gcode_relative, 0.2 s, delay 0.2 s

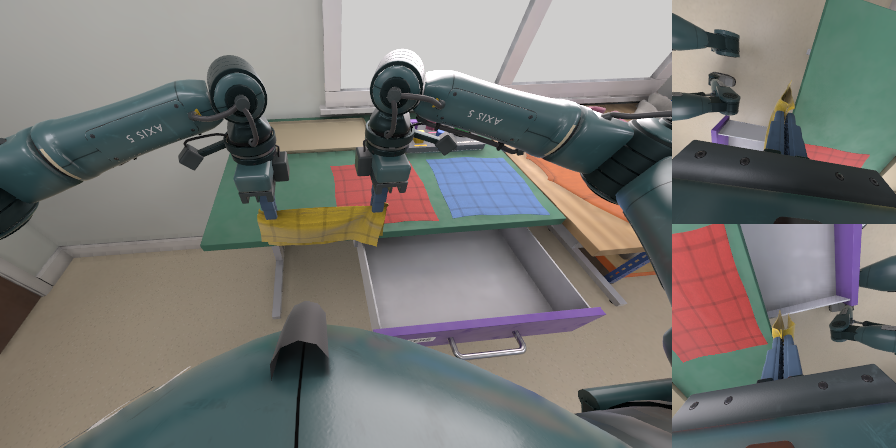R 437 -118 916, -1 0 -100, -100 0 1, 3. L 440 79 914, 0 0 -100, 100 0 0, 3. Base. Head -6 49. Camera 107 -7 1244, 66 -7 -75, -10 -100 0

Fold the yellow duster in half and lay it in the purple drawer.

T1 G91 G1 X0.0 Y0.0 Z0.0 A0.0 B0.0 C0.0 S4.2
T2 G91 G1 X0.0 Y0.0 Z0.0 A0.0 B0.0 C0.0 S0.4
M100 (base) 0.0 -33.2 -0.1
